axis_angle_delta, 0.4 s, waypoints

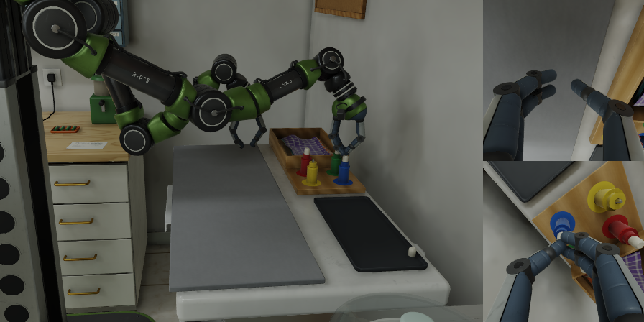R 775 -66 115, 0 0 -100, -87 50 0, 0, tips 0 -5 145, 12 5 146, -12 4 147. L 530 122 80, 0 0 -100, 100 1 0, 19, tips 0 18 145, 12 -17 146, -12 -17 146. Base. Camera 342 -1245 513, 12 93 -34, 99 -12 2

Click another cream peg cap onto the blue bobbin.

right position: 0.0 0.0 -1.2; rotation: -0.09 0.99 -0.14 0.2; gripper: 0.0; thumb: 0.0 0.7 -0.3; index: 0.0 -0.5 -0.3; middle: 0.0 -0.6 -0.3
left position: 0.0 0.0 0.0; rotation: 0.96 0.26 0.01 0.1; gripper: 1.9; thumb: 0.0 0.0 0.0; index: 0.0 0.0 0.0; middle: 0.0 0.0 0.0
base: 0.0 0.0 0.0
